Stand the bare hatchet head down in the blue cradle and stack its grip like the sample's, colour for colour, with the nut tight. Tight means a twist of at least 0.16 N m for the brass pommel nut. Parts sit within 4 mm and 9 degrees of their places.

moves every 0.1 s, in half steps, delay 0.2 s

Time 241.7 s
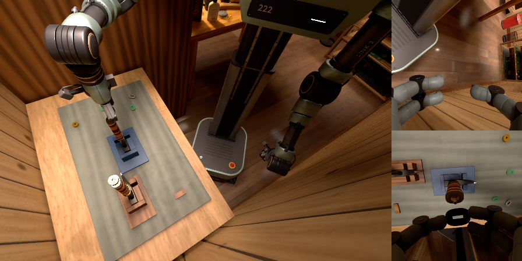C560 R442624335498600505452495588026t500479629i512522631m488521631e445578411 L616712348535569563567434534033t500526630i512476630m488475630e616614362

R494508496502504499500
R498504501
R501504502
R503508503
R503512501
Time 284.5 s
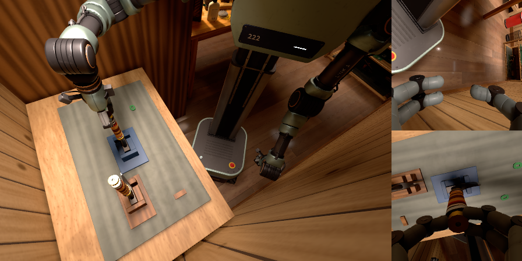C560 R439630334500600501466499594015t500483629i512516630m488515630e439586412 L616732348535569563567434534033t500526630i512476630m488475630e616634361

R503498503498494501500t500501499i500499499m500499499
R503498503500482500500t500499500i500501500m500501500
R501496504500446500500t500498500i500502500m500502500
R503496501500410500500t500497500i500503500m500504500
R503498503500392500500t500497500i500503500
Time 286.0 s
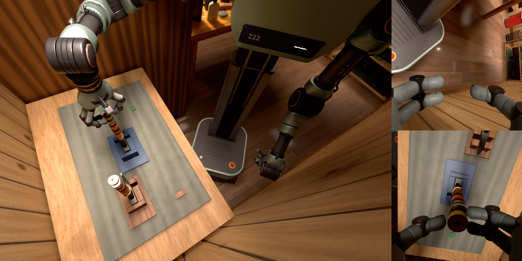C560 R439630334500600501435500424025t500478630i512520631m488520631e438584412 L616732348535569563567434534033t500526630i512476630m488475630e616634361

R501498504500384500500
R503498503500386500500
R503496503500384500500
R503496501500384500500
R503498501502384499500
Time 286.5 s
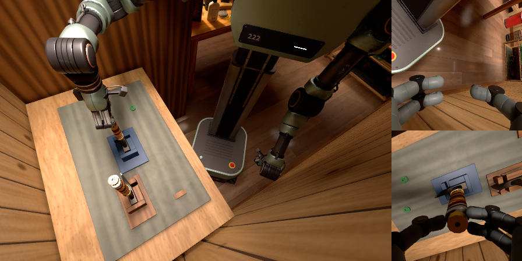C560 R439630334500600500532500405025t500478630i512520631m488520631e438584412 L616732348535569563567434534033t500526630i512476630m488475630e616634361

R503498501502386499500
R503498501500384500500
R503496503500386500500
R503496503500386500500
R503498501500384500500
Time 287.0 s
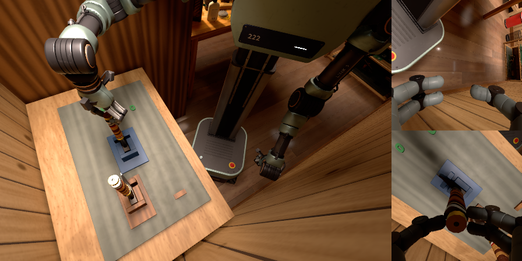C560 R439630334500600500598500478025t500478630i512520631m488520631e438585412 L616732348535569563567434534033t500526630i512476630m488475630e616634361

R503498501500384500500t500501500
R503498503500386500500
R503496503500384500500
R503498503500386500500
R503498501500394500500
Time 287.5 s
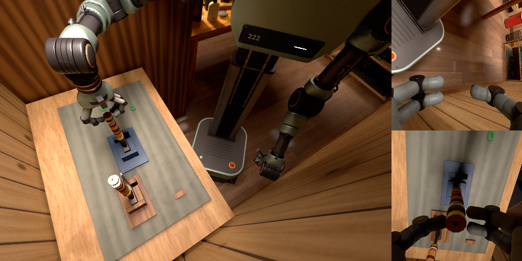C560 R439630334500600500569500573025t500478630i512520631m488520631e438585412 L616732348535569563567434534033t500526630i512476630m488475630e616634361

R503498501500430500500
R503496501500472500500
hold
hold
R501498504500516500500t500504500i500496500m500496500
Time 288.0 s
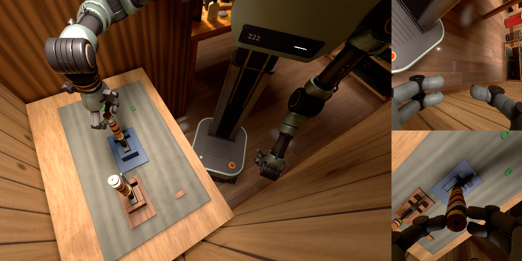C560 R439630334500600500514500599025t500478630i512520631m488520631e438585412 L616732348535569563567434534033t500526630i512476630m488475630e616634361

R501498504500536500500t500505500i500495500m500495500
R503498501501572502500t500500499i500495500m500495500
R503498501499602503500t500501498i500499499m500499499
R503498503498620501500t500508495i500495497m500495497
R503498503498622501500t500515491i500490494m500491494
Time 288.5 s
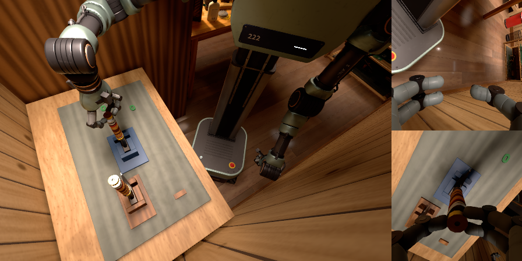C560 R439630334500600501548499588019t500480630i512516631m488516631e438585412 L616732348535569563567434534033t500526630i512476630m488475630e616634361

R503496503500622500500t500516491i500488493m500488493
R503496501500624500500t500513494i500488495m500488495
R503496501500622500500i500489495
R503496501498622501500m500489495
R503496503498622501500t500511495i500491496m500491496
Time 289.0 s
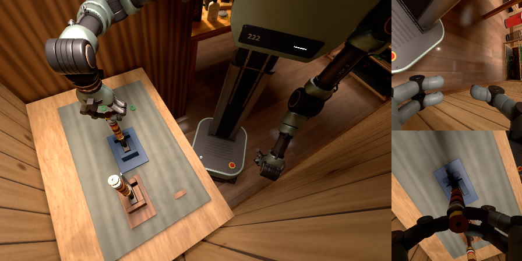C560 R439631334500600501600500498014t500484628i512515630m488515629e438585412 L616732348536569563567434534033t500526630i512476630m488475630e616634361

R503496503501622502500t500508496i500493497m500493497
R504496500500620500500
R504498500500622500500t500507497m500493497
R503498503500624500500t500507497i500494497m500494497
R503496501498624501500t500506497i500495497
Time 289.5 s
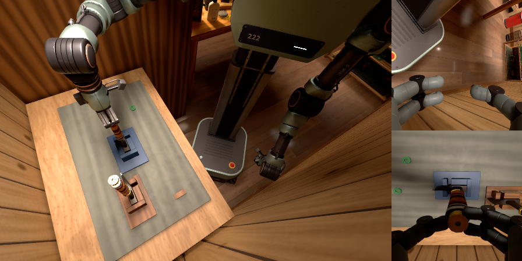C560 R439630334500600500546500411014t500483629i512515630m488515630e438585412 L616732348536569563567434534033t500526630i512476630m488475630e616634361

R503498501499622503500m500495497
R503498501501624502500t500506497
R503496501500624500500i500495498
R503498501498620501500
R503498501498622501500m500494497
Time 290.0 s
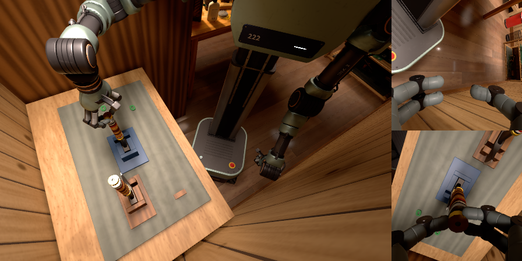C560 R439630334500600501441500419015t500483629i512515630m488515630e438585412 L616732348535569563567434534033t500526630i512476630m488475630e616634361

R503496501500622500500
R503498501500624500500
R503498501501620502500
R503498503501620502500
R501498504498622501500
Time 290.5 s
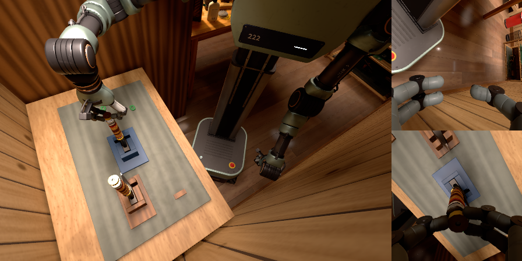C560 R439630334500600500401500514015t500483629i512515630m488515630e438585412 L616732348535569563567434534033t500526630i512476630m488475630e616634361

R501498504498622501500
R501496504500614500500
R503498501500574500500
R503498501500530500500t500505498m500495497
Rt500504499i500496498m500496498
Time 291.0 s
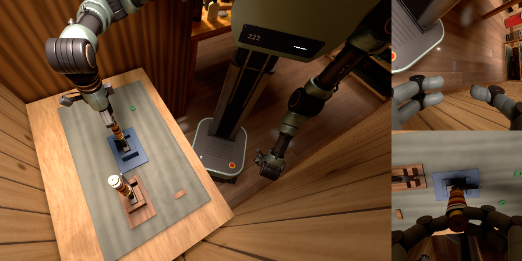C560 R439630334500600500461500592015t500483629i512515630m488515630e438584412 L616732348535569563567434534033t500526630i512476630m488475630e616634361

hold
hold
hold
R503498503501494502500t500502499i500498499m500498499
R503498503501482502500t500500499i500499500m500499500
R503498503500446500500t500498500i500501500m500501500
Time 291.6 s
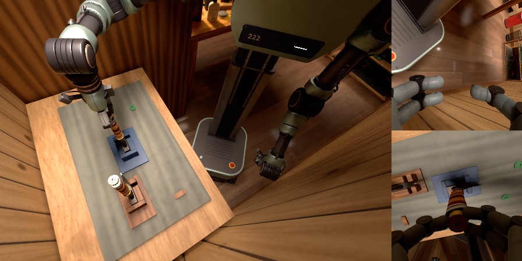C560 R439630334500600500466500594015t500483629i512515630m488515630e438585412 L616732348535569563567434534033t500526630i512476630m488475630e616634361

R501498504500410500500t500497500i500503500m500503500
R501498504500390500500t500497500i500504500m500504500
R503496501500388500500
R503496501500386500500
R503498501500386500500i500501500m500501500
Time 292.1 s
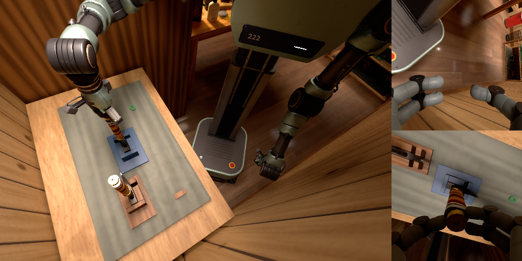C560 R439631334500600500415499553023t500479629i512519631m488518630e438584412 L616732348535569563567434534033t500526630i512476630m488475630e616634361

R503498503500382500500i500501500m500501500
R503498501500384500500
R503496501502388499500
R503498501502384499500
R503498501500384500500
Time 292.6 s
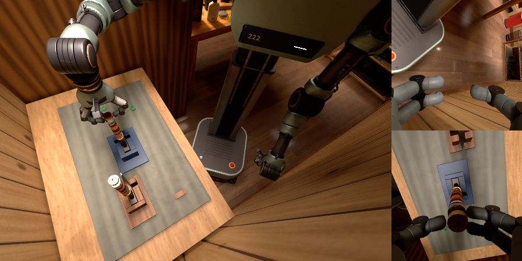C560 R439630334499600500410500456025t500478629i512520631m488520630e438584413 L616732348535569563567434534033t500526630i512476630m488475630e616634361

R501498504500384500500
R501496504500386500500
R503496503500382500500
R503498501500386500500
R503498501500384500500
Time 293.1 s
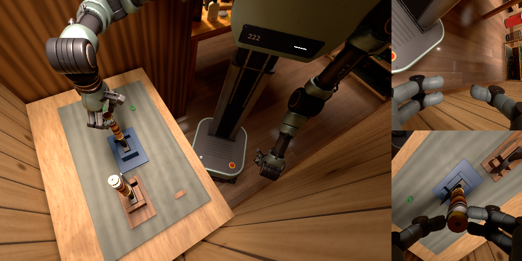C560 R439630334500600500491500400025t500478629i512520631m488520630e438584412 L616732348535569563567434534033t500526630i512476630m488475630e616634361

R503498501502386499500
R503498501502384499500
R503498501500384500500
R501496504500384500500
R503496503500384500500
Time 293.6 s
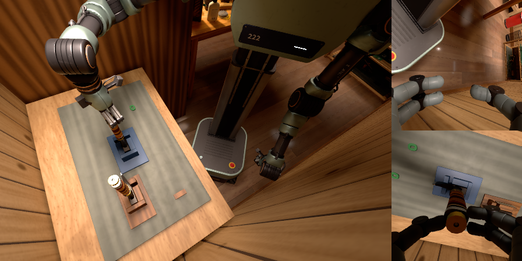C560 R439631334500600501581500441025t500478629i512520631m488520630e439585412 L616732348535569563567434534033t500526630i512476630m488475630e616634361

R503498501500386500500
R503498501500384500500
R503498501500386500500
R503496503500386500500
R503496503500384500500
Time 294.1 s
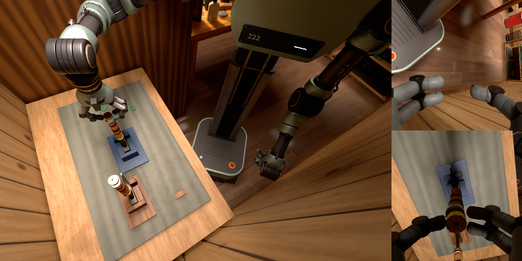C560 R439630334500600500592500538025t500478629i512520631m488520630e438585412 L616732348535569563567434534033t500526630i512476630m488475630e616634361

R503498503500386500500
R503498501500394500500t500501501
R503498501500432500500
hold
hold
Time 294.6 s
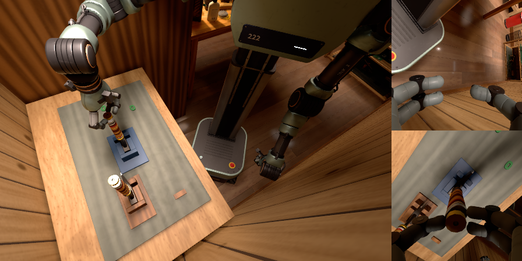C560 R439630334500600500520500598025t500478629i512520631m488520630e438585412 L616732348535569563567434534033t500526630i512476630m488475630e616634361

hold
R503498503500514500500t500505500i500495500m500495501
R503498503500536500500t500500499
R501498504501572502500i500495500m500495500
R501496502501602502500t500502498i500499499m500499499
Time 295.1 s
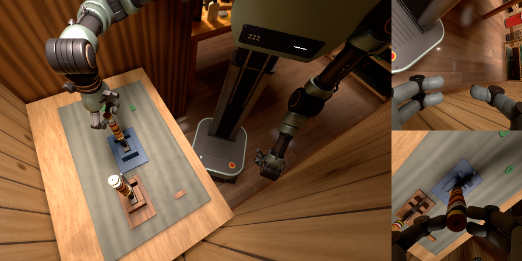C560 R440630334500600500522500598021t500480630i512518631m488518631e438585412 L616732348535569563567434534033t500526630i512476630m488475630e616634361

R503496501498616501500t500509496i500496497m500496497
R503498501498622501500t500514493i500492495m500492495
R503498503500622500500t500515492i500489494m500490494
R503496503500622500500t500515492i500487493m500488494
R503496503500624500500t500514493i500487494m500490496
